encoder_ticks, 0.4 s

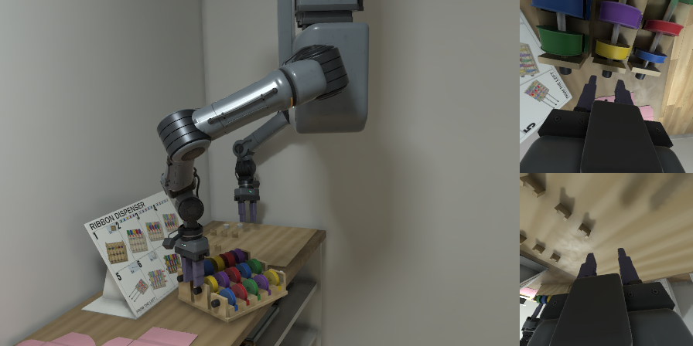R joints -16 66 -11 66 -65 6 115, 227 -584 82, -1 32 -95, -80 -57 -18, 42. L joints 70 16 -116 90 -58 -19 27, 377 71 105, 0 0 -100, -70 72 0, 36. Torso joints 761. Base. Camera 205 1434 677, -2 -98 -20, -100 2 -3
1866,2802,1924,2793,1310,2119,3352,42,2848,2233,726,3075,1386,1834,2358,36,761,0,0,2048

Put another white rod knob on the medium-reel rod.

2012,2811,1813,2673,1356,2023,3168,42,2848,2233,726,3075,1386,1834,2358,36,761,0,0,2048
